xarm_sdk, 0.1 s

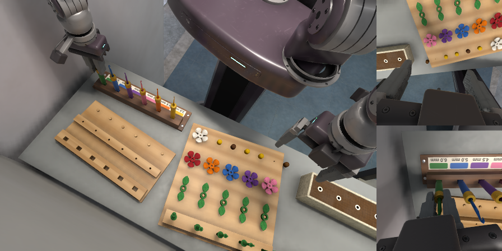R 350 -260 117, -1 0 -100, -48 88 1, 16. L 209 312 246, 0 1 -100, 0 -100 -1, 94. Base. Camera 499 199 663, -36 -23 -91, -70 71 10
right.set_servo_cartesian([350.0, -259.5, 116.9, 179.7, -0.3, -151.2])
right.set_gripper_position(145)
left.set_servo_cartesian([208.7, 312.4, 246.4, -179.7, 0.2, 0.0])
left.set_gripper_position(850)
base.move(0.0, 0.0, 0.0)

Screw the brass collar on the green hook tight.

right.set_servo_cartesian([349.2, -260.3, 117.1, 179.7, -0.3, -173.2])
right.set_gripper_position(0)
left.set_servo_cartesian([208.6, 312.4, 246.3, -179.7, 0.2, 0.0])
base.move(0.1, 0.1, 0.0)
